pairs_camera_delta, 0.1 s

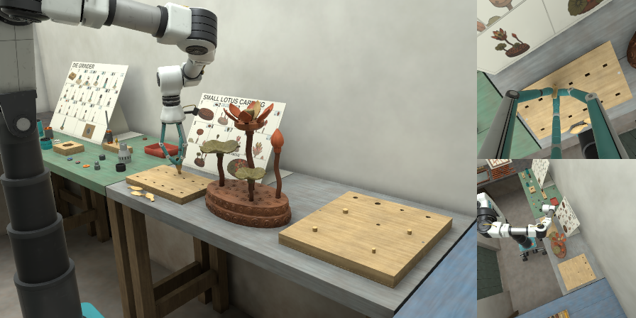R -214 8 1517, 5 94 34, -22 34 -91, 5, tips 0 -15 199, 5 2 200, -5 2 201. Base. Camera 543, -4 -95 -31

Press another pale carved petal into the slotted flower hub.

grip=-4 thumb thumb_x=+0 thumb_y=+6 thumb_z=-2 index index_x=-11 index_y=-5 index_z=-5 middle middle_x=+11 middle_y=-6 middle_z=-5
